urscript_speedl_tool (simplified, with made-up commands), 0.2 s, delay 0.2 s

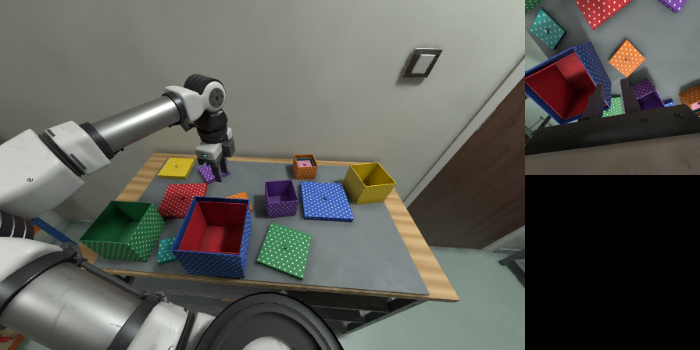R -118 368 391, 0 100 0, 26 0 97, 28. Base. Camera 587, 0 69 72, 100 0 0

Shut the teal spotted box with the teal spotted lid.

speedl(in_tool([0.146, -0.138, 0.004, -0.04, 0.00, -0.70]), a=5)
rq_move(190)
set_base([0.000, 0.000, 0.00])
